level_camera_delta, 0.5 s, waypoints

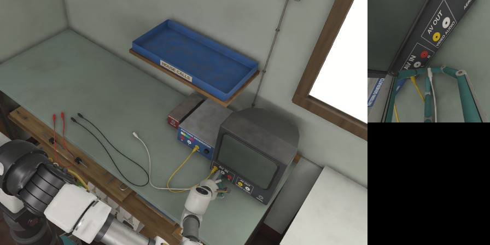R 248 1270 812, 38 63 68, -30 78 -55, 19, tips 0 -17 199, 15 5 199, -15 5 198. Base. Camera 1283, 6 74 67, 100 -8 0

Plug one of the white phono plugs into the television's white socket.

R500504500500501500491t500505499i494500499m506500499 B500500500
